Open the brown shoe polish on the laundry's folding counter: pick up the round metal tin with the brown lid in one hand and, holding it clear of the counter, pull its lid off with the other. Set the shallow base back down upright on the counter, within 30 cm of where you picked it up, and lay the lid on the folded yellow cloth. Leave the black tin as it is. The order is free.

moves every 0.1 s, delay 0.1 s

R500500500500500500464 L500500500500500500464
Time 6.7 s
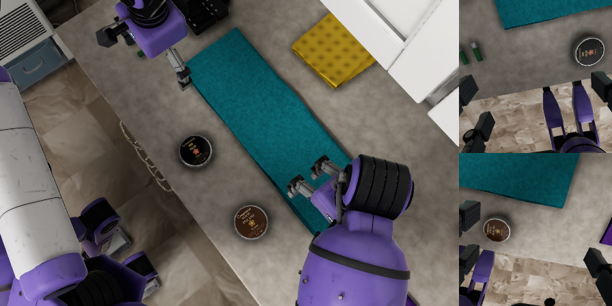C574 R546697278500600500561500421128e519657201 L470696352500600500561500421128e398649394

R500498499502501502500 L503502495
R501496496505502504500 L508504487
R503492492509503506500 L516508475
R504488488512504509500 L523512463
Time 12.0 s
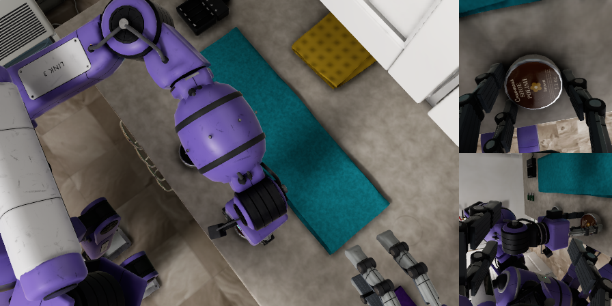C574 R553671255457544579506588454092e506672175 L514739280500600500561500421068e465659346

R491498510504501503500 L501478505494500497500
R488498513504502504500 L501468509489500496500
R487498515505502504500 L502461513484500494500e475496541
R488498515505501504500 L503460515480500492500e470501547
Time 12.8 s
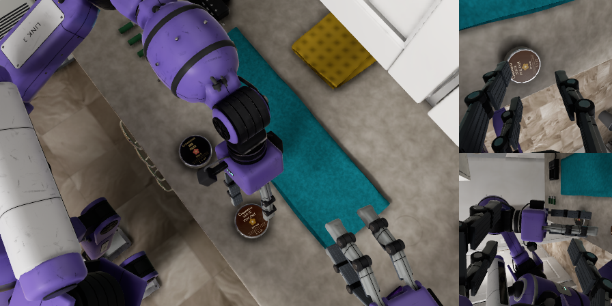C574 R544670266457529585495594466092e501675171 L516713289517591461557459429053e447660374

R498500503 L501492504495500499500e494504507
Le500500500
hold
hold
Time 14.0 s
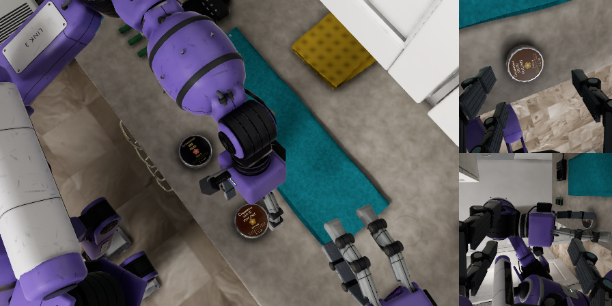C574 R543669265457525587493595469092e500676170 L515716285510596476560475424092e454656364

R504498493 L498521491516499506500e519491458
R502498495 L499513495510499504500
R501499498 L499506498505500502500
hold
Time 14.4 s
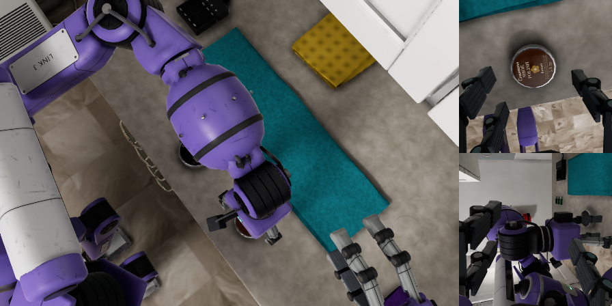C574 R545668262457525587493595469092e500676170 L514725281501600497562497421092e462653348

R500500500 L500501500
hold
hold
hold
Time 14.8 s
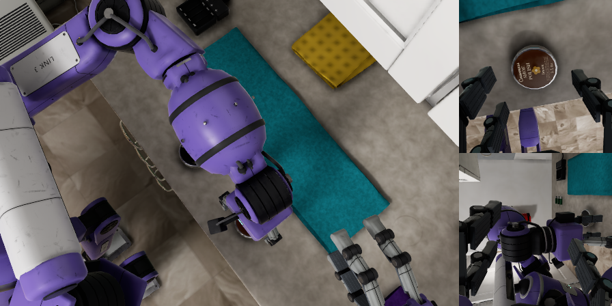C574 R545668262457525587493595469092e500676170 L514726281500600500561500421092e463653346

hold
L500508500
L500518500
L499524499
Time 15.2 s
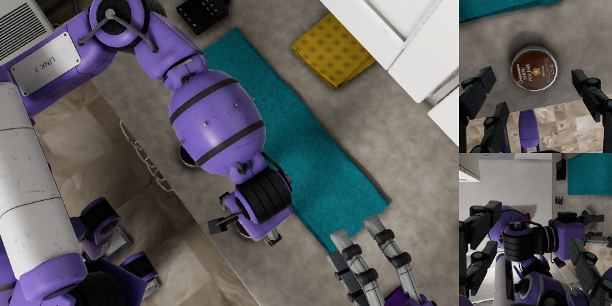C574 R545668262457525587493595469092e500675170 L514729281500600500561500421092e463654347

L500524499500500500489
L500519500
L500511501
L500505500
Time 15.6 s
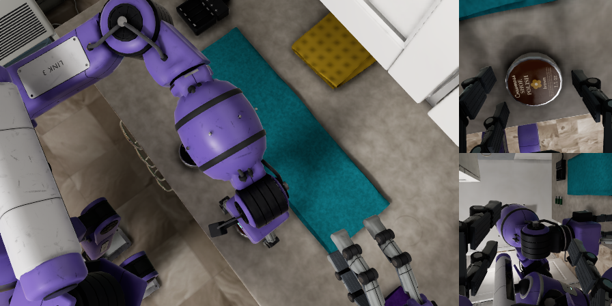C574 R545668262457525587493595469092e500676170 L514737281500600500561500421092e465659347

hold
L500500500
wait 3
L500500500500500500472
hold
hold
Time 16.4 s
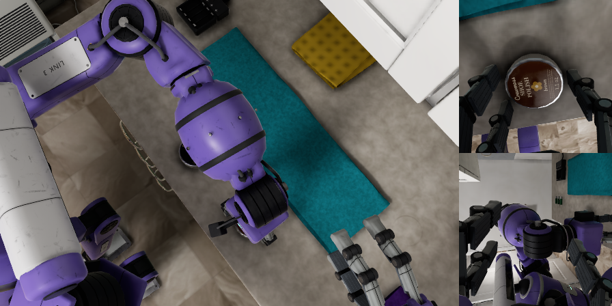C574 R545668262457525587493595469092e500676170 L514739281500600500561500421081e465660347

hold
hold
hold
hold
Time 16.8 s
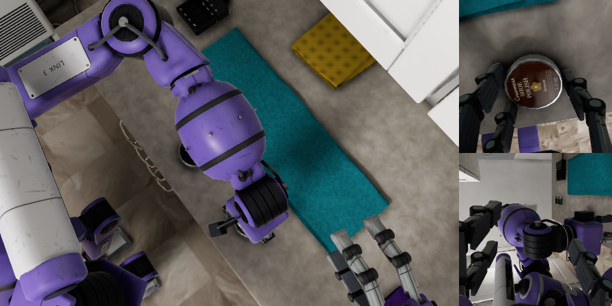C574 R545668262457525587493595469092e500676170 L514739281500600500561500421068e465660347

hold
R499500502501500501500 L500496501
R497500505 L500489502499500499500
R494500508502501501500 L501477505494500497500e489490515
R491499510503501502500 L501468508489500496500e481489528
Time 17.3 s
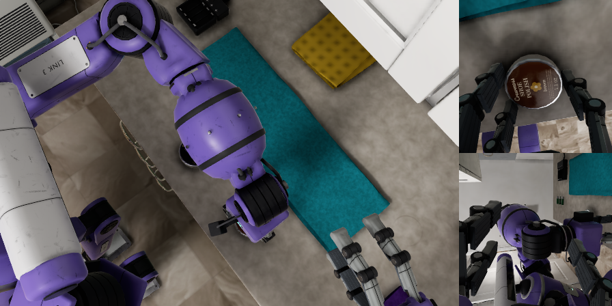C574 R544668263457524587492595470092e500676170 L514737281501600499561499421068e464659348

R491499511503501502500 L502462512483500494500
R492500512502501502500 L502460515480501492500
R492500512503501503500 L503461516478500491500
R492500512503501502500 L503463515478500491500
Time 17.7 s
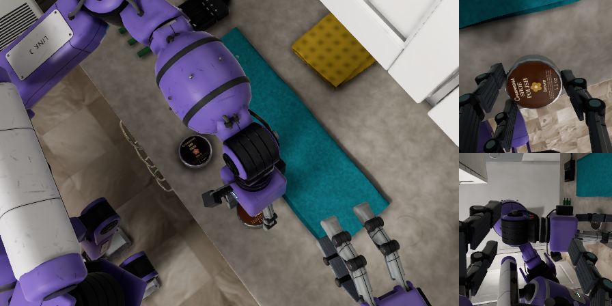C574 R541668267457519588489596474092e499677168 L515723285508598481560480423068e454657364

R492500511503501502500 L502464515478500491500e469517539
R492500511503501502500 L503464515478500492500e470520535
R491500511503501502500 L503464515478501492500e472523531
R492500511503501502500 L503464516478501491500
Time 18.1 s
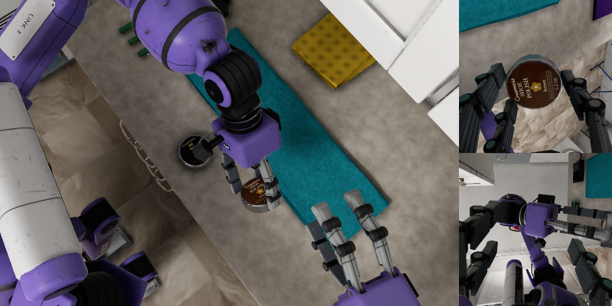C574 R537668273458513590485597479092e498677167 L516704293523581447554444438068e440664382

R492500511503501502500 L503465516478500491500
R492500511503501502500 L502465515478500491500
R492500511503501503500 L503464515478500491500
R491500513503501502500 L503463516478500491500
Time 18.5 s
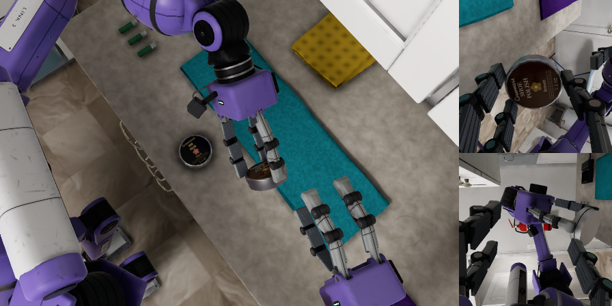C574 R533668278459508591481597483092e497678166 L517688300532556423544420460068e430676393

R488499519503501502500e502503501 L503464516478500491500e489531509
R486500525502501502500e505502504 L503466515478500491500e494538505
R485500530502501502500 L502472511478501491500e502550500
R485500531502501502500 L502480508480501492500e506554495
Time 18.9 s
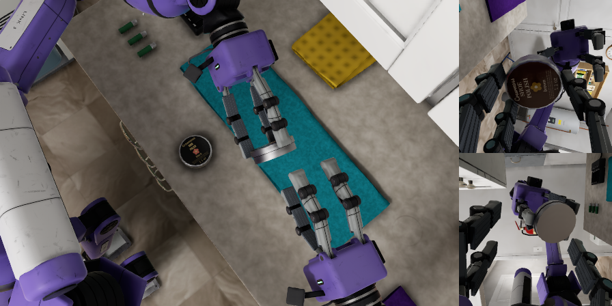C574 R528667286461503592478597488092e498679167 L518672307538524411532406489068e425690397

R488500526 L502489505486500495500e505540494
R491500519501500500489 L501495501492500497500e503522496
R494500511
R497500506 L500500499
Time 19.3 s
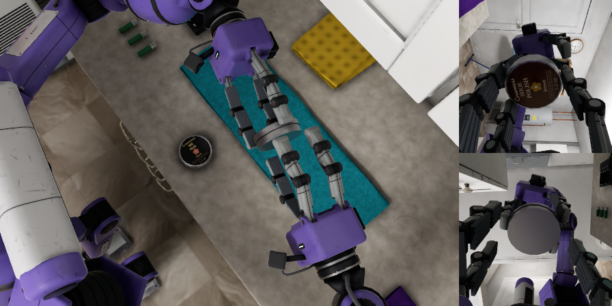C574 R523667297461500592476597489092e502677171 L519666310539502408524403508068e427706395

hold
R500500501
hold
L500500499499500500500
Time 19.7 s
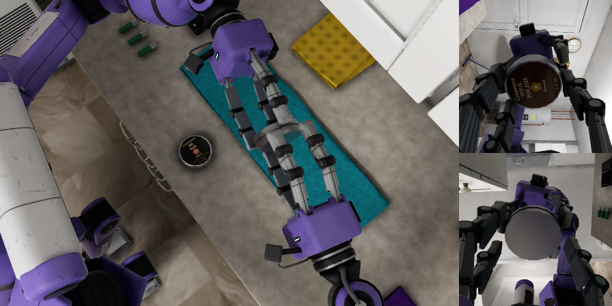C574 R522667300461500592476597490081e502676171 L519666310539500408524403510068e427707395

hold
L500500500
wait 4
R500500499
hold
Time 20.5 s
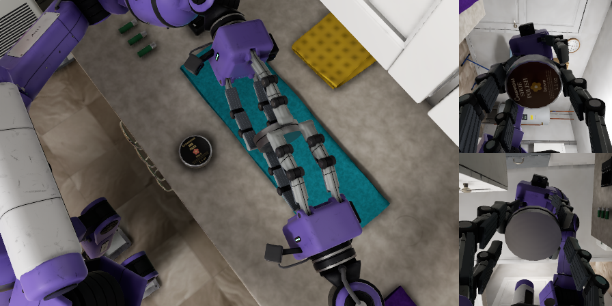C574 R522667300461500592476597490081e502676171 L519666309539499408524403510068e427707395

hold
hold
R500500500500500500472
hold
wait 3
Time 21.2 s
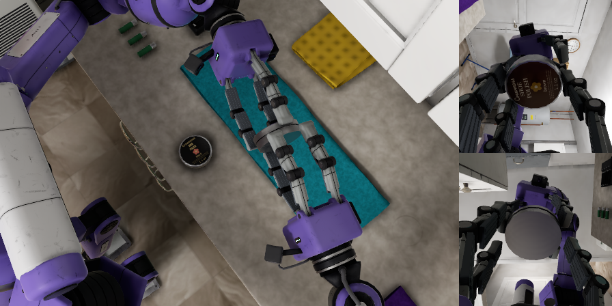C574 R522667299461500592476597490080e502676171 L519666309539500408524403510068e427707395

hold
R500500500
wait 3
L499500502
L498500504
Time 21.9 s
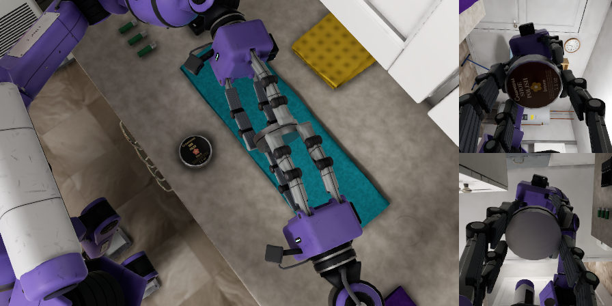C574 R522667299461500592476597490066e502676171 L519666309539500408523403510068e427707395

L497500507
L496500510
L494500514e494506502
L493500517e494510501
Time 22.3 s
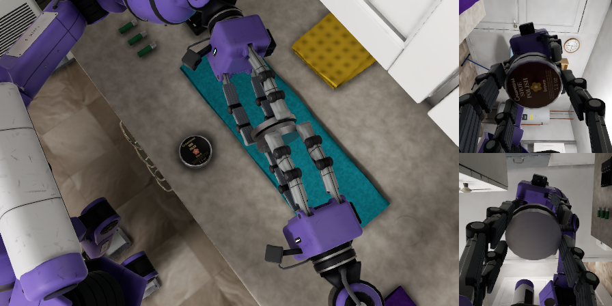C574 R522667299461500592476597490066e502676171 L517666312539499408524403510068e425708396

L493501517e494508501
L494500513e494504502
L497500507e497501501
hold
